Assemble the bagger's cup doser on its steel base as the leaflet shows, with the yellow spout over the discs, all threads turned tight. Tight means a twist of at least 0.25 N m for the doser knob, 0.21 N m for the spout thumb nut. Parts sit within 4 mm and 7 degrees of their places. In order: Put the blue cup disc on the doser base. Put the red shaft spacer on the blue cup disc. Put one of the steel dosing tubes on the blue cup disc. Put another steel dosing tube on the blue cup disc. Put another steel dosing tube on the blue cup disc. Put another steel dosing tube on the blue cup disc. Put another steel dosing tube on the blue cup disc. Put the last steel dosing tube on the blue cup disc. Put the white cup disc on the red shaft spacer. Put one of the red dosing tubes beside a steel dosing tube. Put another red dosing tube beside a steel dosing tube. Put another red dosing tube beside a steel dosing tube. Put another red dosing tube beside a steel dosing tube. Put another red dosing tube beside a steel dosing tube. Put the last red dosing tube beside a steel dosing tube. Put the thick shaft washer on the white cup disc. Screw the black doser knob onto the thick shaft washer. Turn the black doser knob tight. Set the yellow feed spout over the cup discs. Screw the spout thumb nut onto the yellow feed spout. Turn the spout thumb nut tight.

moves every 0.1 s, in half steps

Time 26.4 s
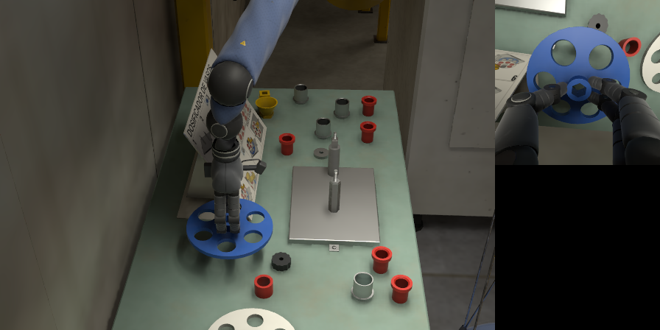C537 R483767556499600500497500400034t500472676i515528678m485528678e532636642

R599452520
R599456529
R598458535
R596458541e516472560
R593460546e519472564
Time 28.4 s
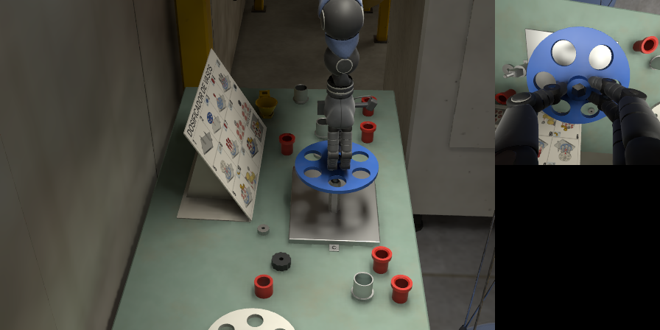C537 R545752591500600500498500400034t500472676i515528678m485528678e547623690

hold
R502496496
hold
R503498495
hold
hold
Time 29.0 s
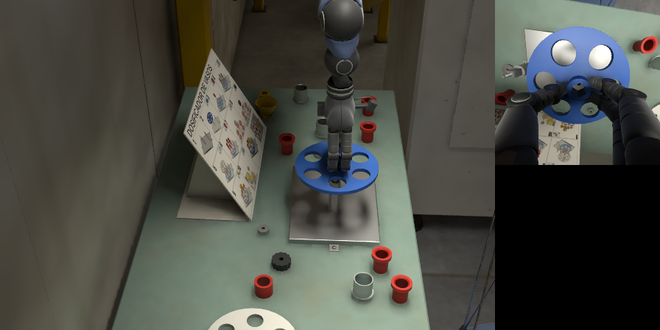C537 R545753591500600500498500400034t500472676i515528678m485528678e546624689

hold
R502496496
R502500496
R502504496
R502506496
R502506496498500499500
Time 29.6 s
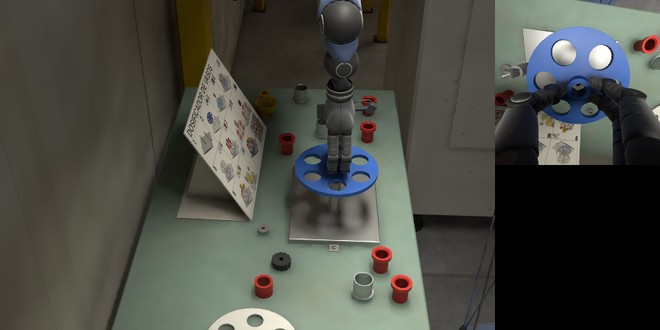C537 R545754590500600500498500400034t500472676i515528678m485528678e546625689

R504506497
R503506499499502502500
R503506499
R504506497
R502506496
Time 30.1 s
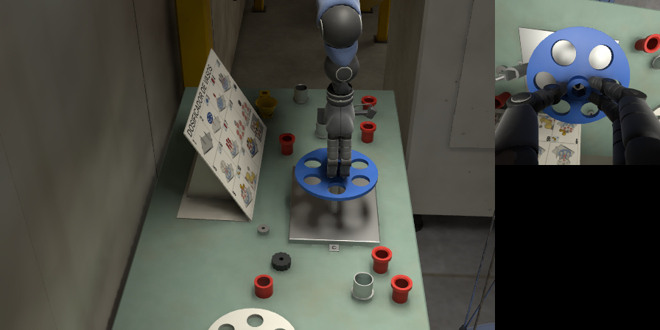C537 R545757590500600499497499400034t500472676i515528678m485528678e546627689

R501506498498500499500
R503506499t500524491i500480493
R503504499
R503504499
R504502497
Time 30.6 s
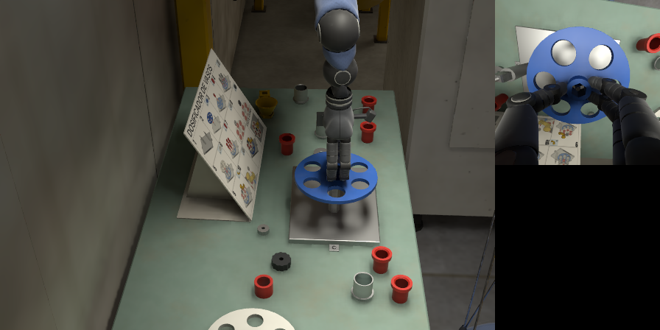C537 R545760590501600499497499400034t500472676i515528678m485528678e546630690

hold
hold
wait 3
R502496501
hold
hold
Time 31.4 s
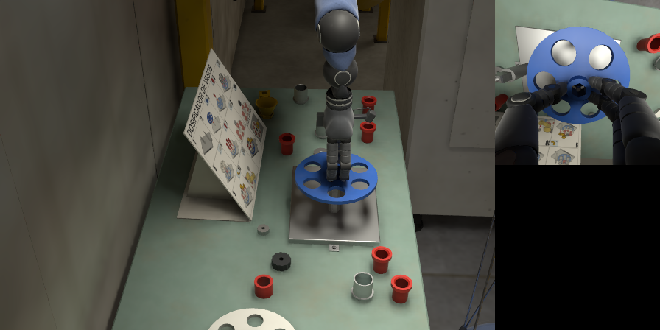C537 R545760591500600499497499400034t500472676i515528678m485528678e546630690

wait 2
R501496498
R500498500501500503500
R502502501e501500498
R503506499e500504500
R502506496e500508500
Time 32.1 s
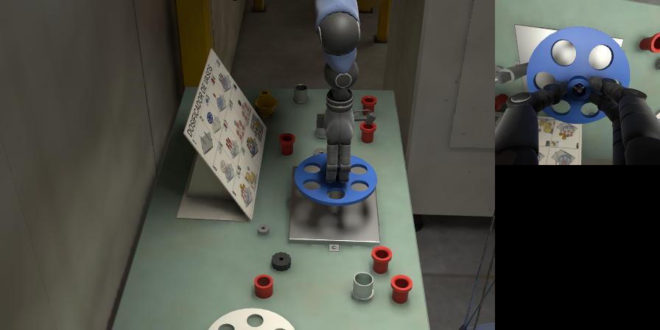C537 R544762591499600499497499400034t500472676i515528678m485528678e546630690

R502506496
R504506497
R503504499
hold
hold
hold
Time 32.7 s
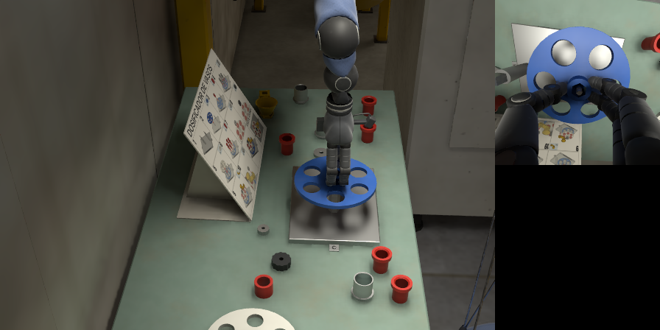C537 R544764591499600499497499400034t500472676i515528678m485528678e545632690

R503516499
R501540498
R501560498e494546495
R503568499e494550490
R503558499e493544497
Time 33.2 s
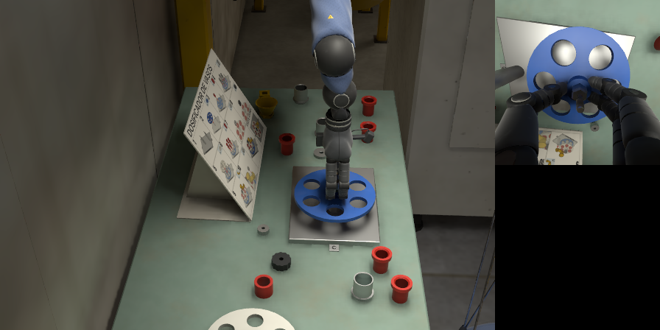C537 R544776591500600499497499400034t500472676i515528678m485528678e544641687

R503540499
R503524499
R503518499
R503508499
R503504499
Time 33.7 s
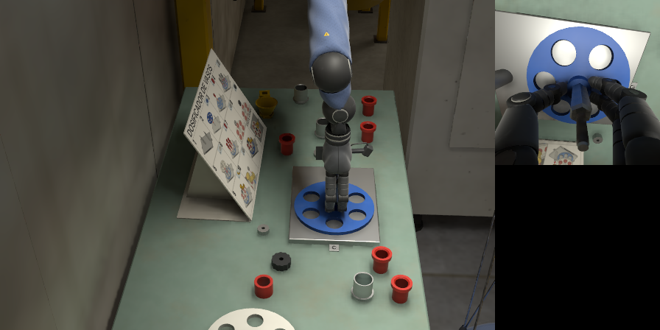C537 R544784591500600499497499400034t500472676i515528678m485528678e543647687

hold
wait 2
R503496499t500512496i500490497m500489497
R501496498500502500500t500499500i500499500m500499500
Rt500498500i500501500m500501500
R503496499500502500500t500498500i500503500m500503500
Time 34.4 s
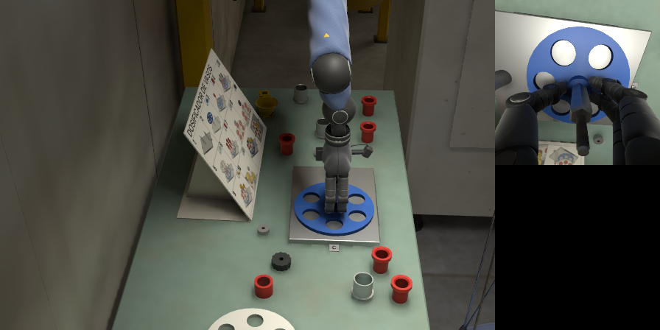C537 R544785591500600499496499400037t500470676i515529678m485530678e543647687

R503496499t500497500i500504500m500504500
R501492498500502500500t500495500i500505500m500505500
R501478498500500500500t500495500i500505500m500505500
R503458499500496500500t500496500i500503500m500503500
R502432496m500501500e506452507
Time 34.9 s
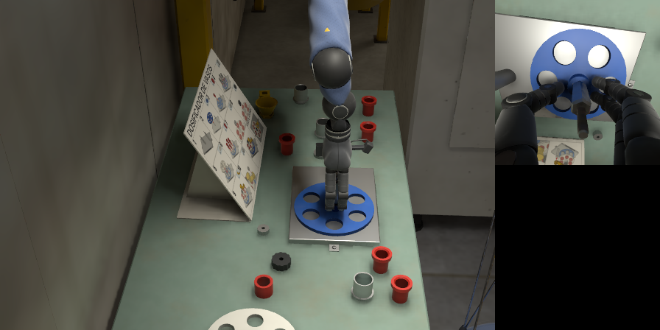C537 R544780591500600498497498400049t500464676i515535678m485536678e544645688

R501412498e508436506
R500402496e511432510
R490406489e510438502
R463446465503502499500
R438488440
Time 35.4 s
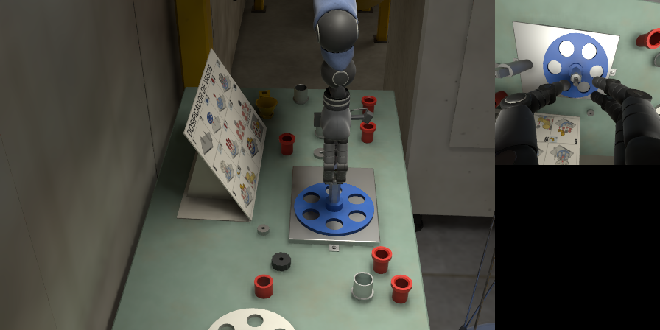C537 R541759588499600499496499400050t500463676i515535678m485536678e544628687

R427512426501502498500
R429516420500504500500e470516426
R439516418e472514418
R448516414501502503500
R451520411499504502500
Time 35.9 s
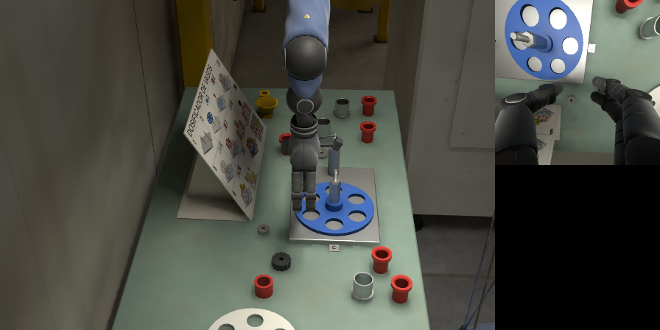C537 R522764567501600500494500400050t500463676i515535678m485536678e536632664

R455520408499504502500
R457522407e482526407
R456524406501502503500e485526405
R455526408499504502500e490526405
R455528413499504502500e493530411
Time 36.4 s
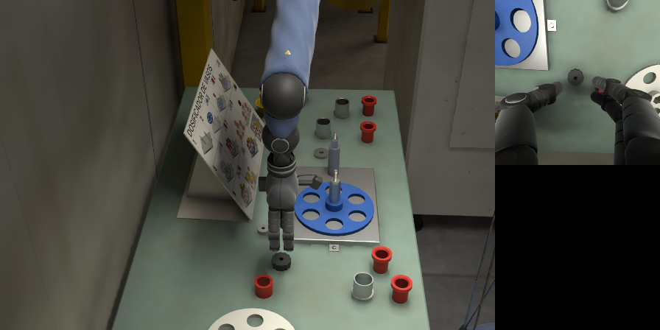C537 R510770542501600500491500400050t500463676i515535678m485536678e531639638

R455526421
R461528433499502502500
R472524451
R483520470
R493516488
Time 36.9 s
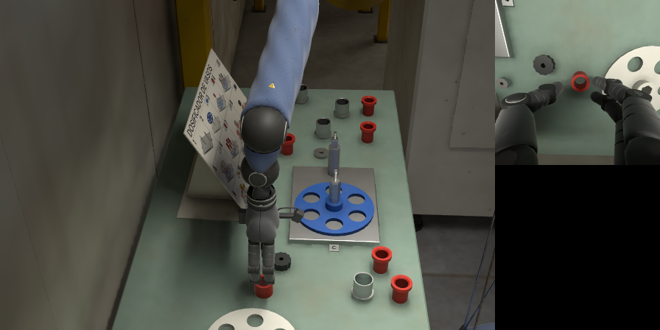C537 R500777526501600500489500401050t500463676i515535678m485536678e531646621

R500512496
R503508499
R503504499
hold
hold
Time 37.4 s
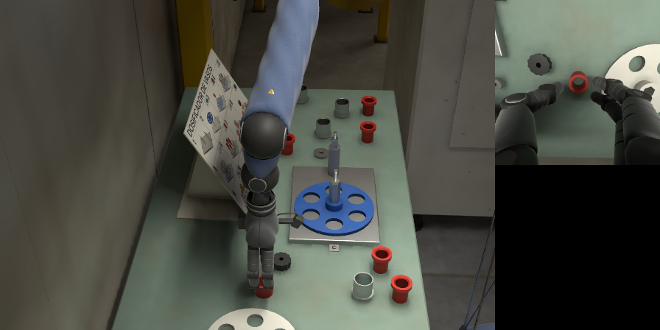C537 R500780526501600500489500401050t500463676i515535678m485536678e531648620

hold
R501512498502502501500m500499500
R499526497
R502530496
R503526499
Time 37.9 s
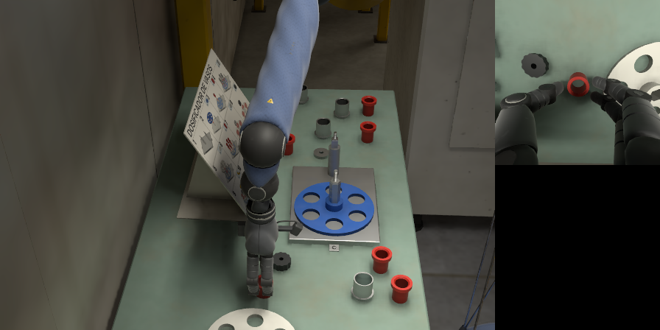C537 R499785525500600500488500401050t500463676i515535678m485535678e531652618

R503520499e502514492
R503512499e503506495
hold
hold
hold
R501498498t500503501i500496500m500495500
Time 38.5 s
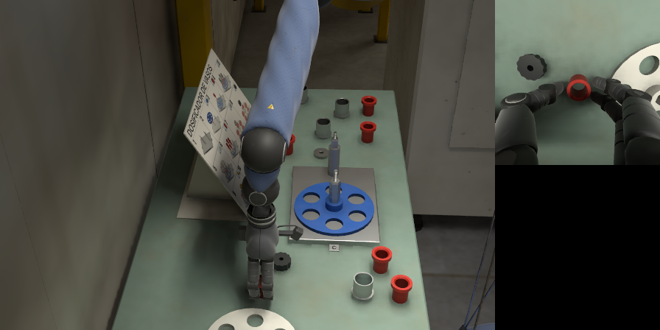C537 R499788525500600500488500401050t500463676i515535678m485535678e532653618

Rt500511501i500488500m500488500
Rt500511500
Rt500507498i500495499m500494499
Rt500515494i500489496m500488496
Rt500522491i500483494m500483494
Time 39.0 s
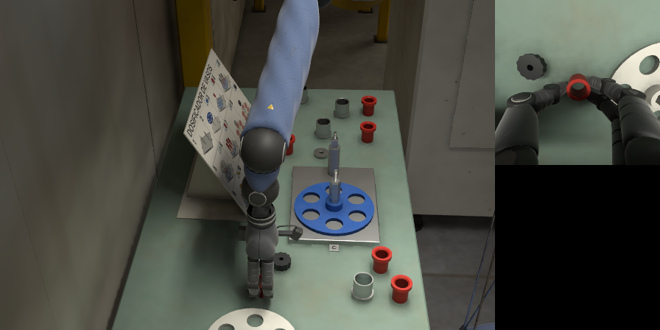C537 R499788525500600500488500401033t500472676i515527678m485527678e532653618

R503494499t500522492m500482494
R505478503t500524491i500481494m500481493
R511460510m500481493
R523446531500498500500
R538440551500496500500t500523491
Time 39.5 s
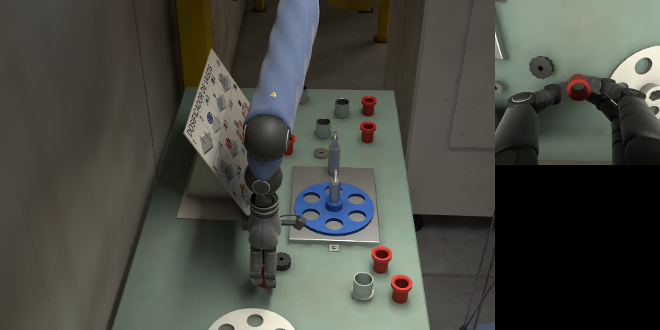C537 R502781529500600500489500401031t500473676i515526677m485526678e531648623

R548440567500496500500e496454580
R554444574e503452583
R555446577501496498500
R557450576
R556452577501498498500
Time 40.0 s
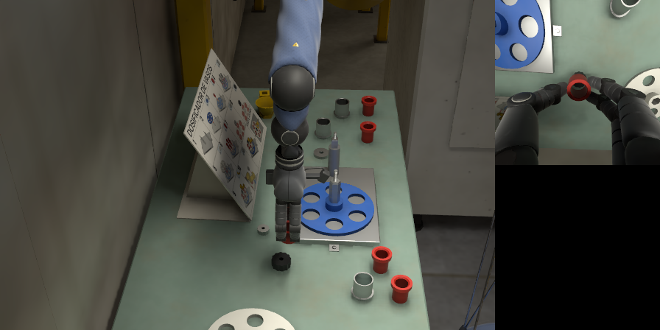C537 R516766549499600500492500400031t500473676i515526677m485526678e533636647

R556456577501496498500
R557456580e520464580
R559458581501496498500
R559458581
R559462581504496497500
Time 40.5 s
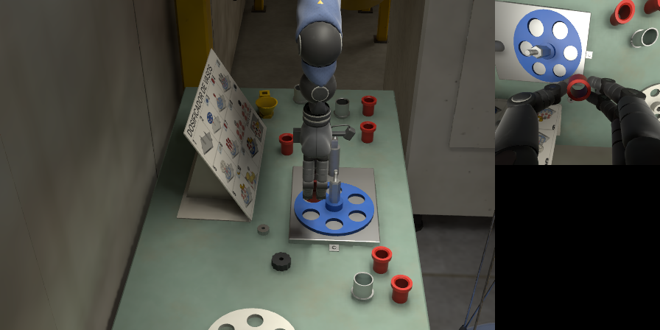C537 R531755571498600499495499400031t500473676i515526677m485526678e539627671

R559464581
R558474578501498498500e536480583
R547500564501498498500
R534524545
R519536520
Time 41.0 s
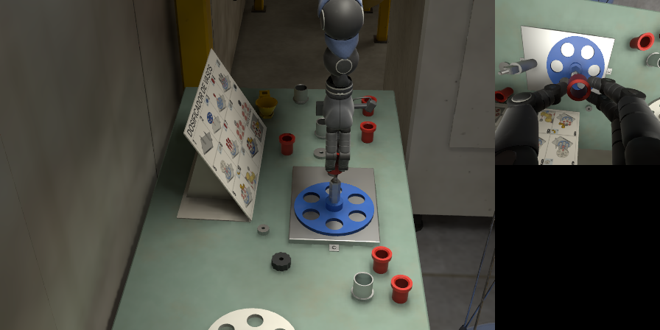C537 R544752590499600500497500400031t500473676i515526677m485526678e546624689

R507534503
R502526496
R501516498
R503506499
R504502500
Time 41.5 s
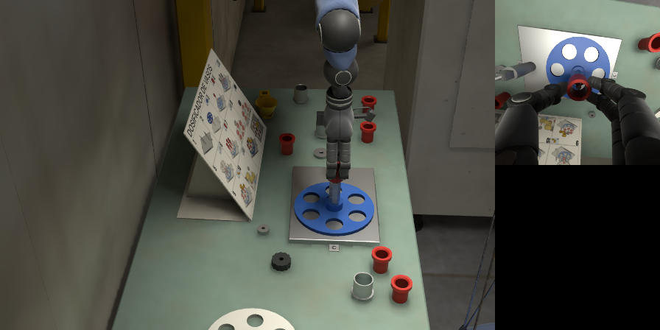C537 R544759591500600500497500400031t500473676i515526677m485526678e545629689

hold
hold
hold
R502498496
R501500498
R501502498498500499500
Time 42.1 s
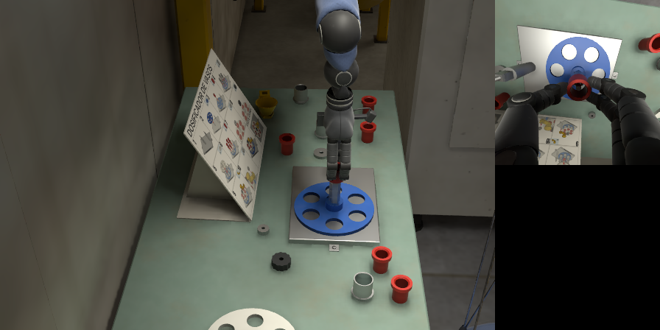C537 R544760591500600500497500400031t500473676i515526677m485526678e545630689

R503506499
R503508499
R502508496t500522492
R502508496
R503508499
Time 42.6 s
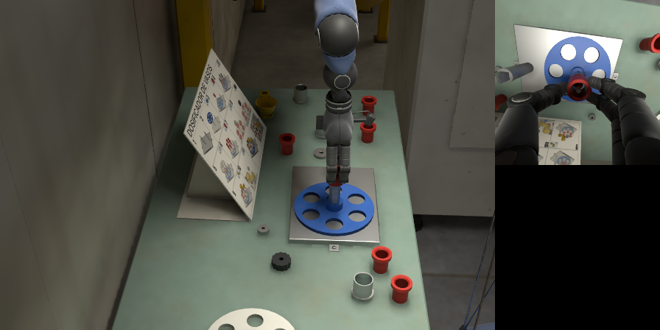C537 R544762591500600499497499400031t500473676i515526677m485526678e545632690

R503506499
hold
hold
hold
R501518498e498508499
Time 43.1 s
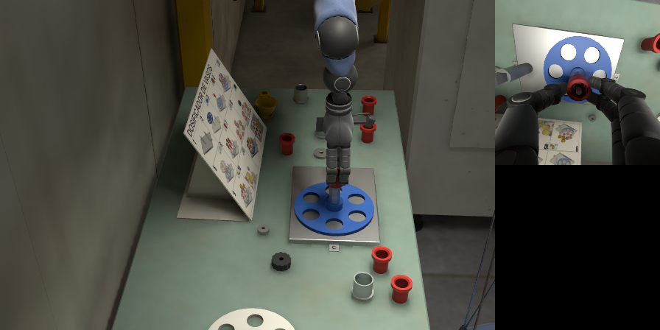C537 R544764591500600499497499400031t500473676i515526677m485526678e545633690

R501540498
R502548496
R503544499
R503530499
R503520499
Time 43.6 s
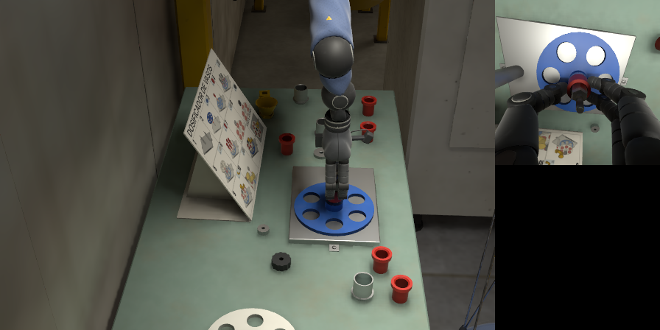C537 R544775591500600499497499400031t500473676i515526677m485526678e544640688

R504510497
R504504497
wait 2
R503498499
hold
Rt500517494i500486495m500486495
Rt500506499i500495499m500495499
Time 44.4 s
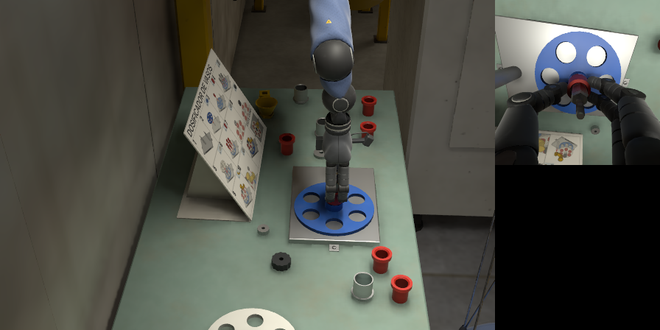C537 R544777591500600499497499400031t500473676i515526677m485526678e544642688

Rt500499500i500501500m500501500
R501498498500502500500t500498500i500502500m500502500
Rt500497500i500503500m500503500
R504496497502502501500t500496500i500504500m500504500
R504492497t500494500i500505500m500507500
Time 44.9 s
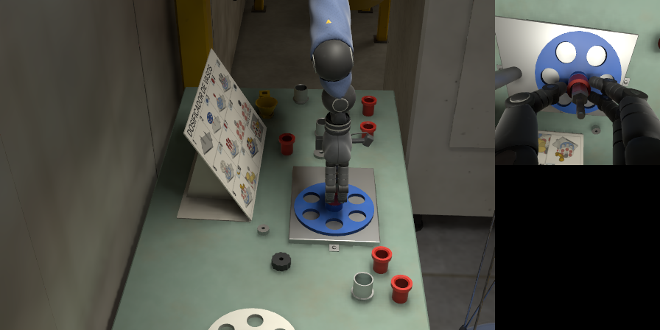C537 R544777591500600499496499400038t500469676i515530678m485529678e543642688

R502478496500500500500t500496500m500505500
R501460498500498500500e506472507
R501434498t500499500e507452508
R503416495500498500500i500501500e510442507
R505414476
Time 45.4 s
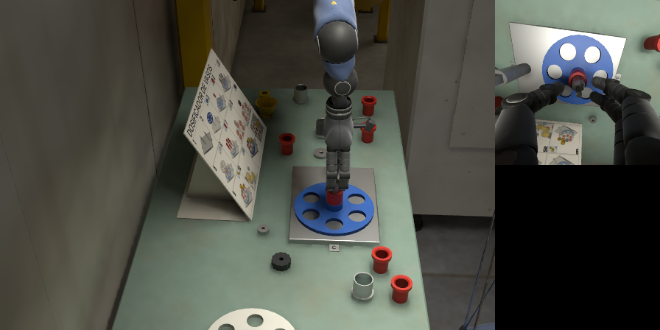C537 R544763590500600499497499400047t500465676i515534678m485534678e545632689

R508428451501502498500
R512456424
R515484403502502501500e467494411
R518504396502504501500e464510397
R516510395500504500500e469518401
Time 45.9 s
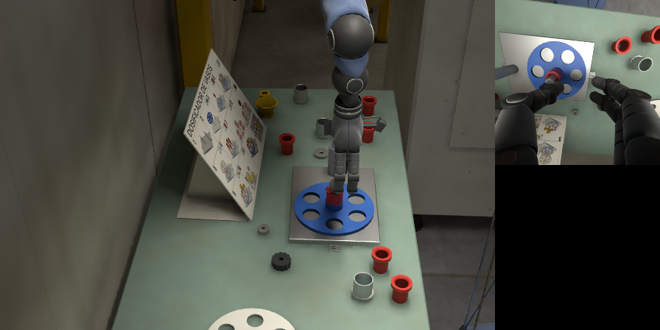C537 R547754570500600500495500400047t500464676i515534678m485534678e538627669

R516518399e474522404
R517522402500504500500e478526401
R517526402e482532403
R515528401499504502500e486534407
R516532404e491538407
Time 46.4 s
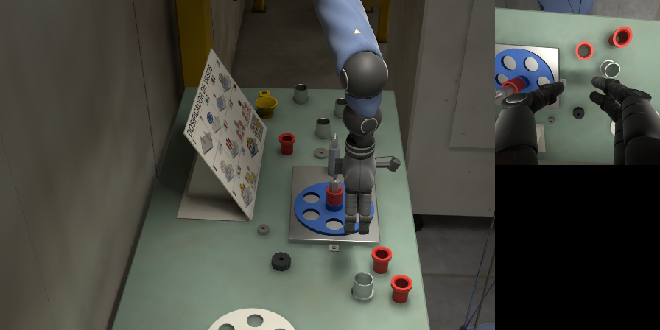C537 R551761543500600501492501400047t500464676i515534678m485534678e532633640

R517538407499504502500e494542409
R514540418e498542420
R512542433498502499500e501540436
R507536457e498532462
R506530478e498530481
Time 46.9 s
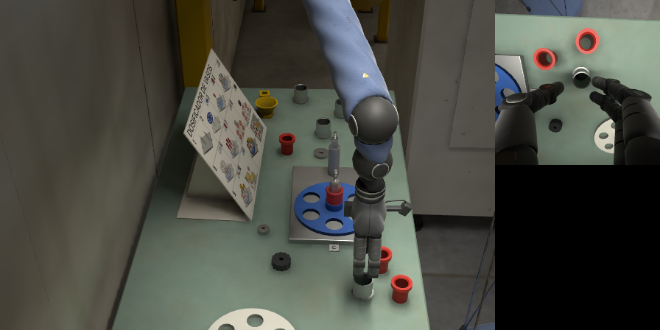C537 R554772523501600501489501401047t500464676i515534678m485534678e531643619

R502518490
R502512496499500502500
R501506498
R503504499
R503502499
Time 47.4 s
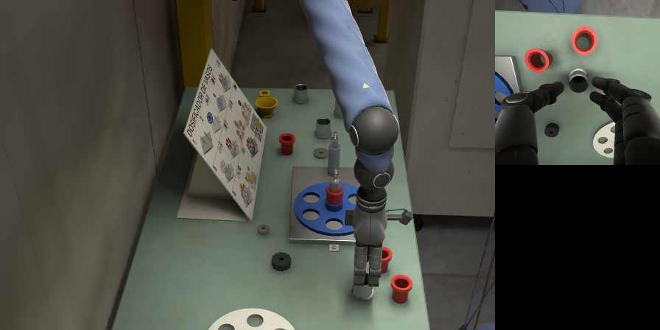C537 R554776522500600500489500401047t500464676i515534678m485534678e531646618

hold
hold
hold
R501510498t500499500i500501500m500501500
R499524497500502500500
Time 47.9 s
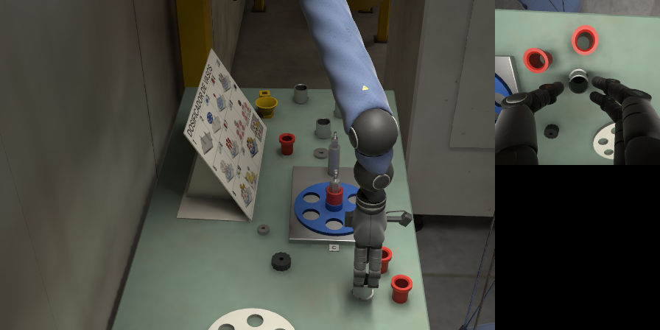C537 R554778522500600500489500401048t500464676i515535678m485535678e531647618

R500528496
R499524497
R501516498
R503512499
hold
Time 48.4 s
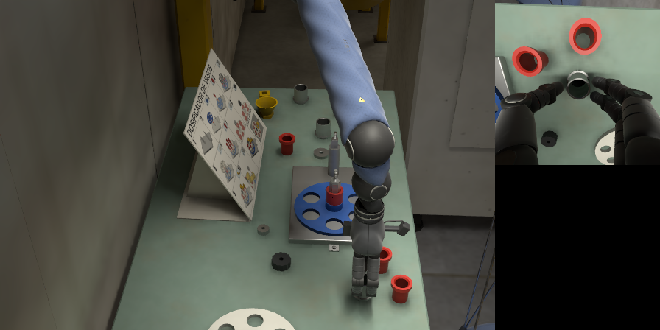C537 R554784522500600500488500401049t500464676i515535678m485535678e532652617

hold
hold
Rt500508500i500492500m500492500
Rt500511500i500489500m500488500
Rt500501500i500499500m500499500
Rt500507499i500495499m500494499
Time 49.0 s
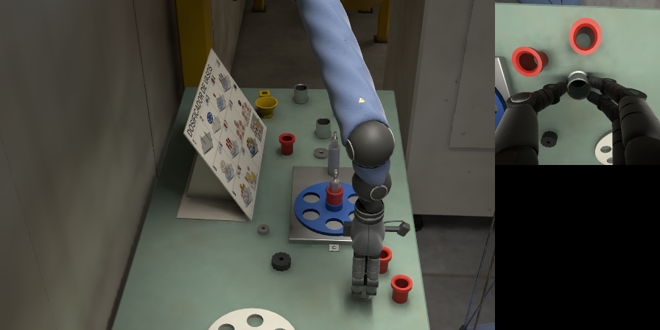C537 R554783522500600500488500401035t500470676i515528678m485528678e532652617

Rt500516494i500488496m500488496
Rt500527490i500479493m500479493
Ri500480494m500480493
Rt500524490m500479493
R501490503i500480494
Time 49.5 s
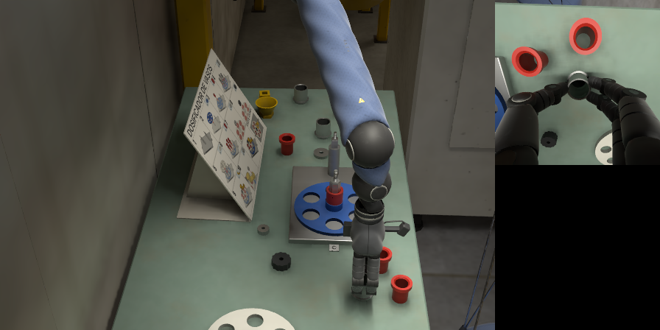C537 R554784522500600500489500401031t500473675i515527677m485527677e532652617

R497476512
R489466532e496472538
R476466561e494466570
R465470583
R457476592
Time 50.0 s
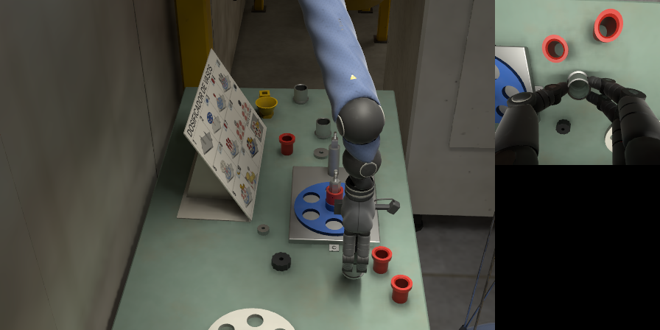C537 R548776534500600500488500401031t500473675i515526677m485526677e531645631

R454482593e505480602
R451482590500500500500e510474597
R452482588e513474590
R451482590
R458486593
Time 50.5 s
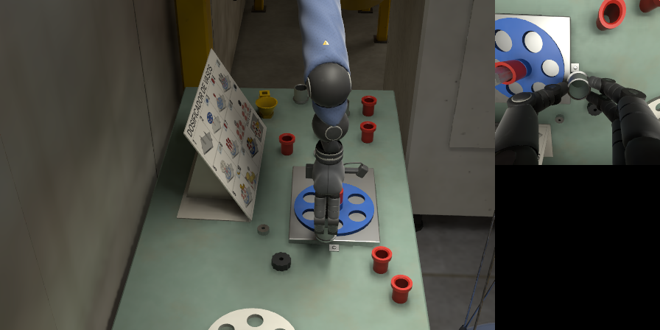C537 R535772560500600499489499401031t500473675i515526677m485526677e534638658

R467490597e524486595
R477490600e527484592
R490490601e533488599
R500496599e535494594
R509502593e536498588
